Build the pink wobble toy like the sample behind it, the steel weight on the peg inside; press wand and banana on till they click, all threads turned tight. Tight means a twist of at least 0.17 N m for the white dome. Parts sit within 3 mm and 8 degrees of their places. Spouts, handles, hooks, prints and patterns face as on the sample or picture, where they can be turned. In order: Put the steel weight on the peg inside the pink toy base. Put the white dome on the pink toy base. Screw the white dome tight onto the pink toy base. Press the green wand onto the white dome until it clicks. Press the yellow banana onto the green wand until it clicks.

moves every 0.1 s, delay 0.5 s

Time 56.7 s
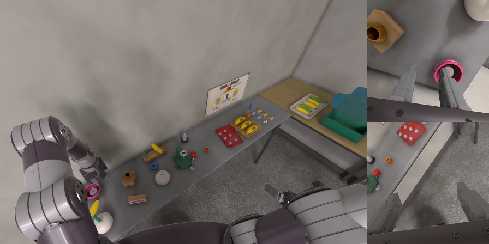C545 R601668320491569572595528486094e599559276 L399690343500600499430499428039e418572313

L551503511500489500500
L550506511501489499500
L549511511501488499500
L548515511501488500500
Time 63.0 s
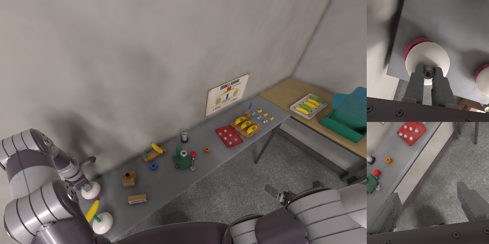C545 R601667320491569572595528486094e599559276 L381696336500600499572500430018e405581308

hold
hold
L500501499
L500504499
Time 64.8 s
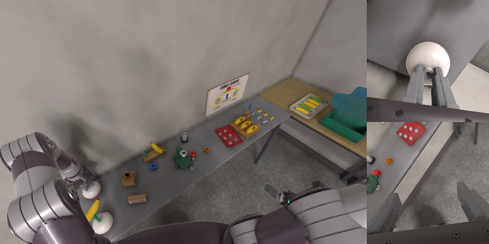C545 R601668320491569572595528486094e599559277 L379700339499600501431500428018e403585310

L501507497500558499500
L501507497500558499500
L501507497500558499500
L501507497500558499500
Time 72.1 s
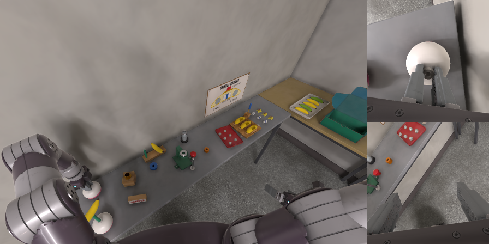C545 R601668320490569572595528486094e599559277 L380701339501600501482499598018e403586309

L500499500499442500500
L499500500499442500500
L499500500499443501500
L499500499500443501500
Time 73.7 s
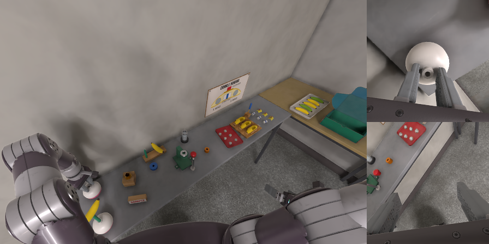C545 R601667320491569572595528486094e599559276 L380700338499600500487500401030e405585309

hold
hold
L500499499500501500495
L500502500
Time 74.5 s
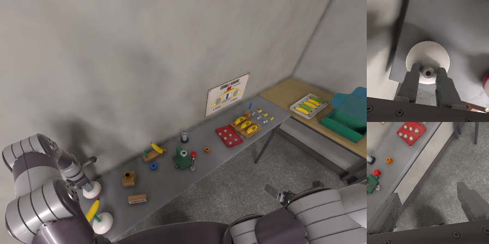C545 R601667320491569572595528486094e599559276 L380700338499600499572500430030e405586309

L500504499
L500505499
hold
hold
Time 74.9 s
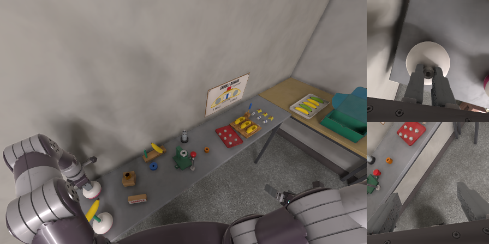C545 R601668320491569572595528486094e599559277 L379701339499600499572500430017e404586309

L500505499500504500500
L500505500500524500500
L500505500500545499500
L500505500500555499500
L501505500500557499500
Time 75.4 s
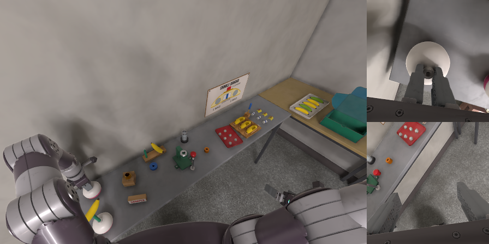C545 R601668320490569572595528486094e599559277 L379701339499600499572501430017e404587310

L501505500500558499500
L501505500500559499500
L501506499500559499500
L501506499500558499500
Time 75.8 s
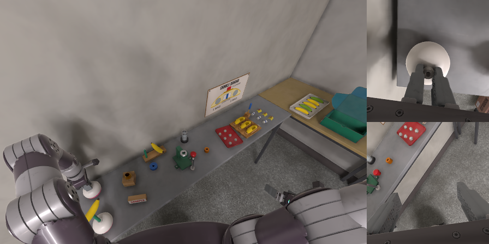C545 R601668320491569572595528486094e599559277 L379701339498600500546501411017e404586310

L501506499500558499500
L501506498500558499500
L502507498500558499500
L502507498500558499500
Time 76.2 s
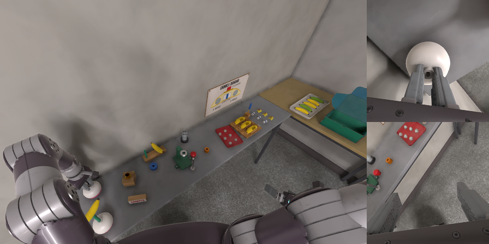C545 R601668320491569572595528486094e599559277 L379701339498600501466500406017e404586310

L501507498500559499500
L501507497500559498500
L501507497500558499500
L501507497500558499500
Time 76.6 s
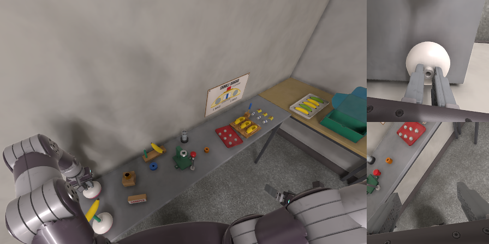C545 R601668320490569572595528486094e599559277 L379701340499600502407499462017e404586309

L501507497499558499500
L500507497500554499500
L500507497500535499500
L500507497499514499500
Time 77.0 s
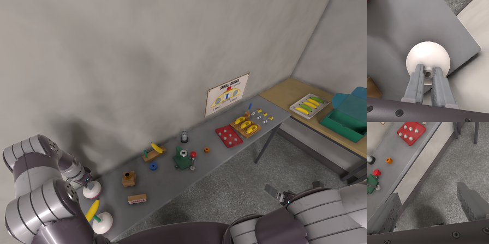C545 R601668320490569572595528486094e599559277 L380701340500600502410499544017e404587309

hold
hold
L499499499500500500512
L500498498499497500500
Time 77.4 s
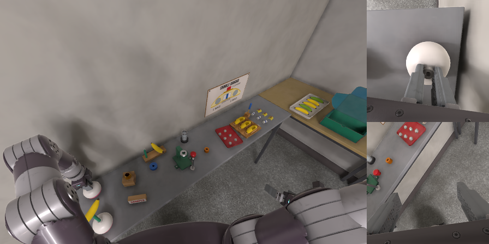C545 R601668320490569572595528486094e599559277 L380701339501600501469499595017e404587309

L500498499499477500500
L501499499499456500500
L500499500500445500500
L499499500500443500500
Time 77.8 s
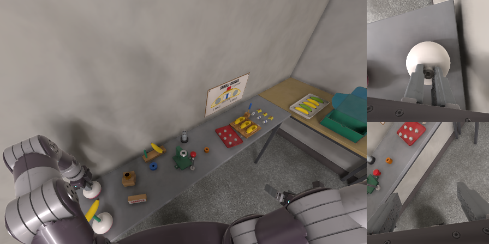C545 R601668320490569572595528486094e599559277 L380701339501600501481499598017e404587309

L499499500499442500500
L499499500499442501500
L500500500499442501500
L500500499499443501500
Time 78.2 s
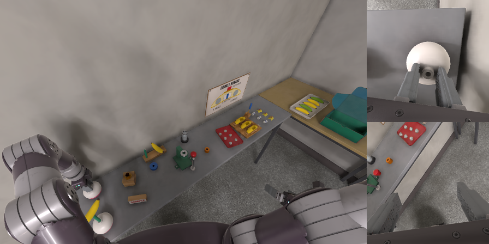C545 R601667320491569572595528486094e599559276 L381701339501600500460500592029e405586309

L499500499500443500500
L499499499500442500500
L499499499500442501500
L499499499499443501500
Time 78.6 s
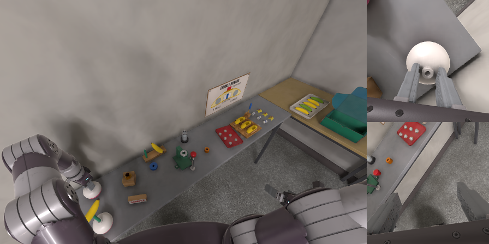C545 R601667320491569572595528486094e599559276 L380701339500600501403500523029e405586309

L499500499499443500500
L499500499500442500500
L500500499500442501500
L500499498499443501500
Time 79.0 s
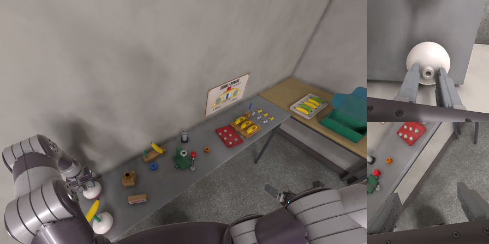C545 R601667320491569572595528486094e599559276 L380701339500600501417500444029e405586309

L500499498499443501500
L500499499500446501500
L500500499500466500500
L500499499500487500500
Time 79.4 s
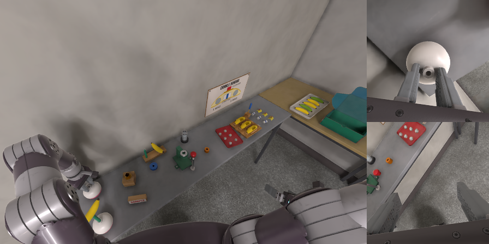C545 R601667320491569572595528486094e599559276 L379701339499600500487500401029e405586309

hold
hold
L500500500500500500495
L501503500
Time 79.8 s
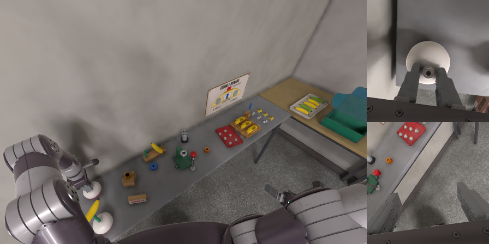C545 R601667320491569572595528486094e599559276 L380701338499600499563500422029e405586309

L501506499500500500476
hold
L501505498
L500507499
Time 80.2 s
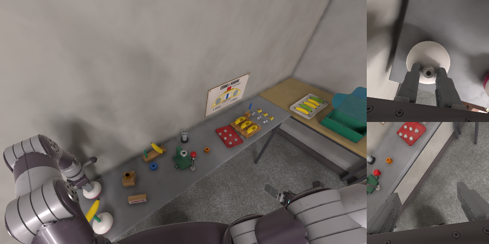C545 R601667320491569572595528486094e599559276 L380701338499600499571500430029e405586309

L500510499
L500513499
L500516499
L500517498
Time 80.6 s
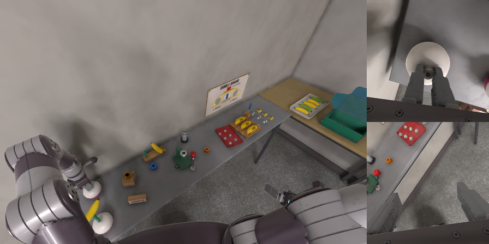C545 R601668320490569572595528486094e599559277 L379701339498600499572501430017e404587310

L500518498
hold
L500519498499503499500
L500519499499518499500
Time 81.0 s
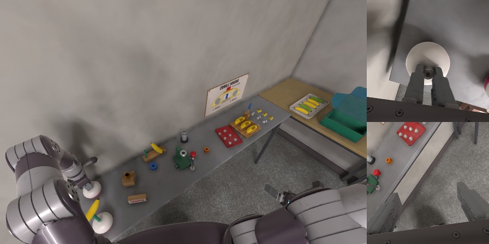C545 R600668320490568572595528486094e598559278 L378701340498600499572501430017e404588310

L500519499499534499500
L500519499499542499500
L500519499499544499500
L500519499499544499500
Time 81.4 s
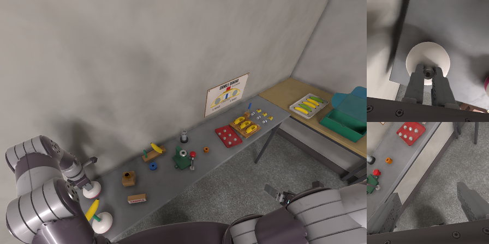C545 R600668320490568572595528486094e598559278 L378701340498600500571501430017e403588311

L501519499499544498500
L501519499499545498500
L501519499499544499500
L501519499500541499500
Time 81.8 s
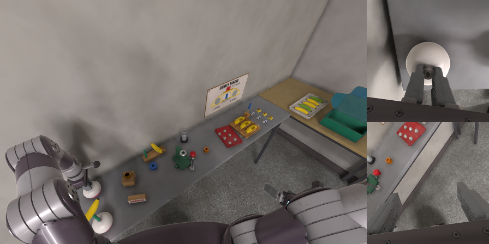C545 R600668320490568572595528486094e597559278 L378701340498600500531501405017e403588311

L501519499500537499500
L501519499499535499500
L501520499499533499500
L502520498499526499500
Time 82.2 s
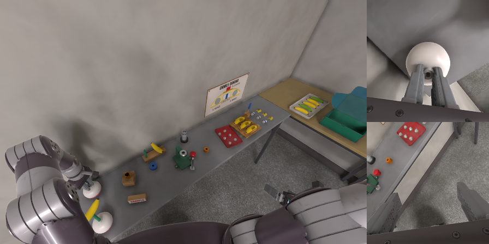C545 R600668320490568572595528486094e598559278 L378701340498600501469500405017e403588311

L502520497499518499500
L502521497499513499500
L502521496498512498500
L503521496498513498500
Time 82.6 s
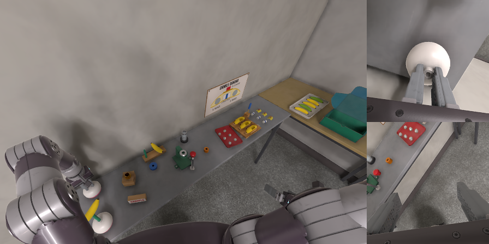C545 R600668320490568572595528486094e598559278 L378701341498600502426500433017e403588311

L503521496498513499500
L503521496499513499500
L502521496499512498500
L502522496498512498500
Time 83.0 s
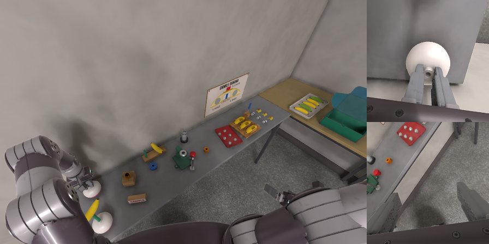C545 R600668320490568572595528486094e597559278 L378701341498600503412499452017e403588310

L502521496498513499500
L503521496498513499500
L503522496498512498500
L502522496498508498500
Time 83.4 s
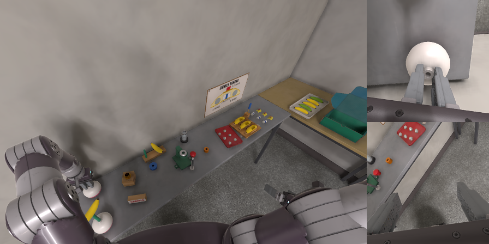C545 R600668320490568572595528486094e597559278 L378701341498600503405499468017e403588310

hold
hold
L500501499499501499500
L502500497499501499520
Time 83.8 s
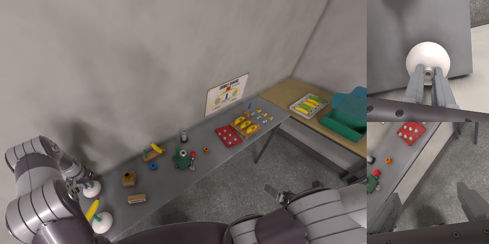C545 R600668320490568572595528486094e597559278 L378701341498600503401499483017e403588310

L501499498
L502495497
L501483499
L500476499
